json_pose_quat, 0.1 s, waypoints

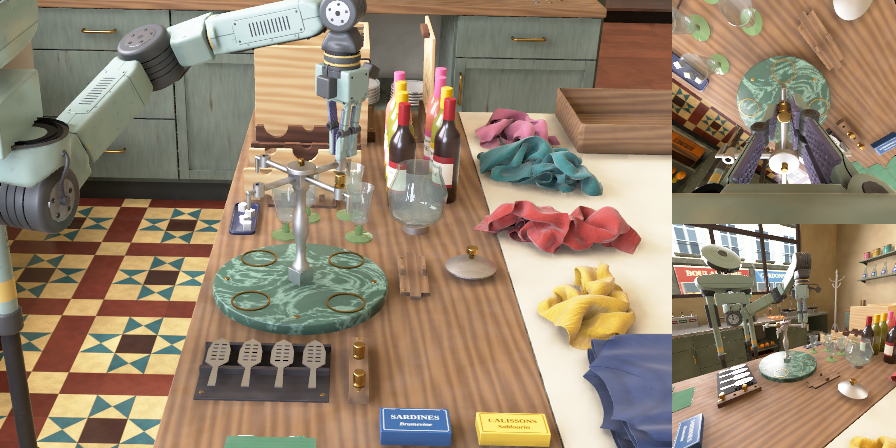R 707 245 257, 0 0 -100, 70 -71 0, 16. Base. Camera 708 -1403 858, 0 91 -42, 100 1 2
{"arm": {"position": [0.707, 0.245, 0.257], "rotation": [0.002, 0.925, 0.380, -0.001], "gripper": 0.016}, "base": [0.000, 0.000, 0.000]}

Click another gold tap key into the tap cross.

{"arm": {"position": [0.707, 0.245, 0.262], "rotation": [-0.002, 0.925, 0.379, -0.001], "gripper": 0.000}, "base": [0.000, -0.001, 0.000]}
